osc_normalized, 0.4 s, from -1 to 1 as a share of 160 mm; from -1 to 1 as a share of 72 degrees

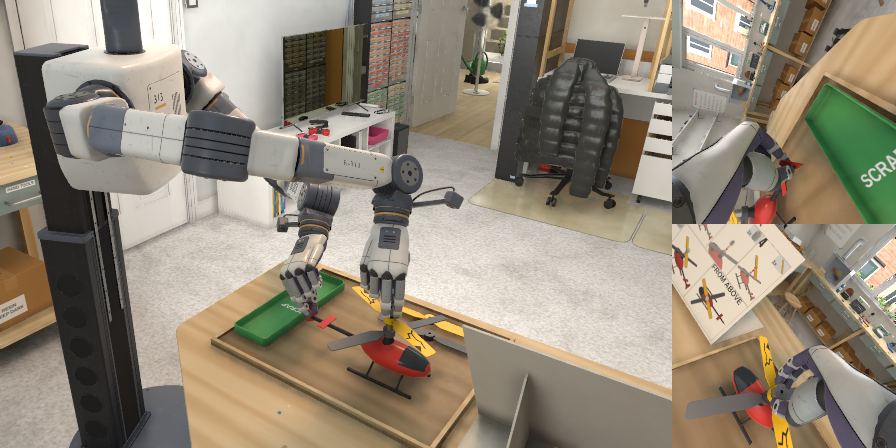R 639 -295 969, 0 0 -100, 0 -100 0, 18, tips 16 29 124, 24 61 125, 6 62 125, -10 40 61, -21 40 54. L 482 -217 893, 39 -32 -86, 47 88 -11, 0, tips 15 -41 124, 16 -53 125, 6 -45 63, -10 -43 56, -22 -42 51. Base. Camera 669 -1157 1521, -14 90 -42, 99 16 3

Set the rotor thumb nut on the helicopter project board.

[-0.004, -0.001, 0.000, 0.001, 0.005, 0.661, 0.94, 0.001, 0.006, -0.006, 0.000, 0.000, 0.000, 0.000, 0.000, 0.000, 0.001, 0.007, -0.016, -0.007, 0.006, -0.019, 0.000, 0.000, 0.000, 0.000, 0.000, 0.000, 1.00, 0.000, 0.000, 0.000, 0.000, 0.000, 0.000, 0.000, 0.000, 0.000, 0.000, 0.000, 0.000, 0.000, 0.000, 0.000, 0.000, 0.000, 0.000]
